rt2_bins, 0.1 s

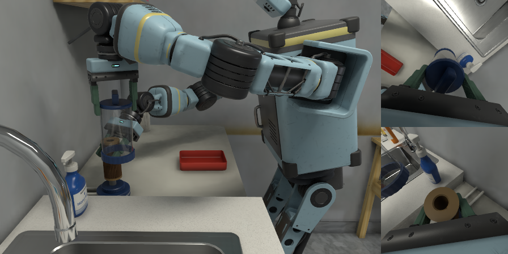R 607 201 998, 41 67 -62, 85 -52 -1, 53. L 545 310 1174, 1 -1 -100, 87 50 0, 80. Base. Camera 366 1025 1369, -1 -95 -32, -100 1 1

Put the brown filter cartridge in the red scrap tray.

0 118 118 131 128 128 131 153 128 128 128 128 128 128 91 128 128 128
